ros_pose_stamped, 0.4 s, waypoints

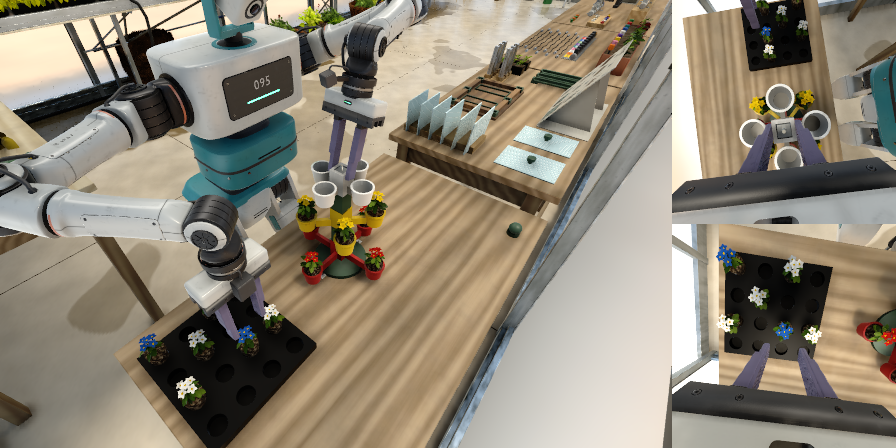R 440 -349 168, 0 0 -100, 1 100 0, 53. L 391 -1 308, 0 -26 -97, -100 0 0, 39. Base. Camera 787 -501 749, -46 56 -69, 77 64 0
right_pose: {position: {x: 0.4396, y: -0.3490, z: 0.1685}, orientation: {x: 0.004, y: 1.000, z: 0.002, w: 0.001}}
right_gripper: {position: 0.0528}
left_pose: {position: {x: 0.3906, y: -0.0014, z: 0.3076}, orientation: {x: 0.700, y: -0.702, z: 0.092, w: 0.093}}
left_gripper: {position: 0.0391}
base: {forward: 0.0000, left: 0.0000, turn_left: 0.000}

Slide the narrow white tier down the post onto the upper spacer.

right_pose: {position: {x: 0.4395, y: -0.3489, z: 0.1686}, orientation: {x: 0.004, y: 1.000, z: 0.002, w: 0.001}}
left_pose: {position: {x: 0.3903, y: -0.0013, z: 0.3073}, orientation: {x: 0.699, y: -0.703, z: 0.092, w: 0.093}}
left_gripper: {position: 0.0592}
base: {forward: -0.0002, left: 0.0000, turn_left: 0.000}
